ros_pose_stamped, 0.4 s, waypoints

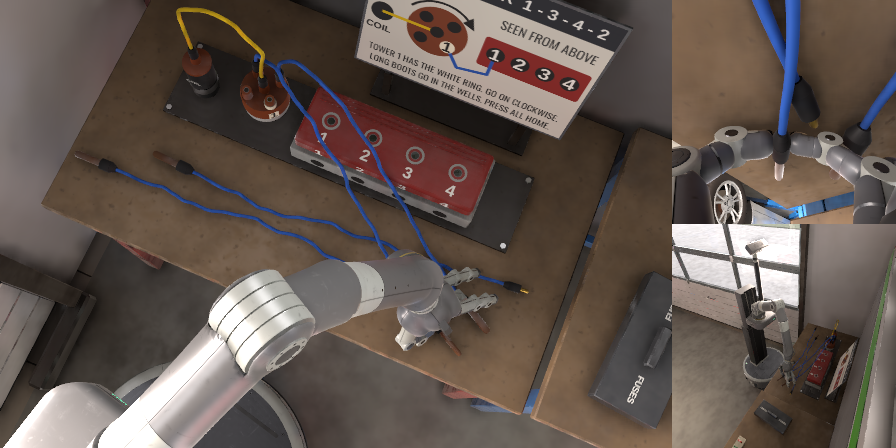R 601 -267 4, 2 -32 -95, 96 -27 11, 10, tips 0 -20 155, 30 121 159, 0 13 158, -30 113 166. Base. Camera 360 -190 1507, 19 13 -97, 58 -81 0
pose: {position: {x: 0.6011, y: -0.2674, z: 0.0044}, orientation: {x: 0.792, y: 0.588, z: -0.088, w: 0.138}}
gripper: {position: 0.0102}
thumb: {thumb_x: 0.0000, thumb_y: -0.0202, thumb_z: 0.1549}
index: {index_x: 0.0303, index_y: 0.1211, index_z: 0.1595}
middle: {middle_x: 0.0000, middle_y: 0.0133, middle_z: 0.1581}
ring: {ring_x: -0.0303, ring_y: 0.1132, ring_z: 0.1662}
base: {forward: 0.0000, left: 0.0000, turn_left: 0.000}

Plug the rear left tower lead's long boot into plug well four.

pose: {position: {x: 0.5996, y: -0.2671, z: 0.0172}, orientation: {x: 0.792, y: 0.589, z: -0.090, w: 0.135}}
gripper: {position: 0.0000}
thumb: {thumb_x: 0.0000, thumb_y: -0.0045, thumb_z: 0.1481}
index: {index_x: 0.0303, index_y: 0.1126, index_z: 0.1659}
middle: {middle_x: 0.0000, middle_y: -0.0111, middle_z: 0.1428}
ring: {ring_x: -0.0303, ring_y: 0.1007, ring_z: 0.1736}
base: {forward: -0.0001, left: 0.0000, turn_left: 0.000}
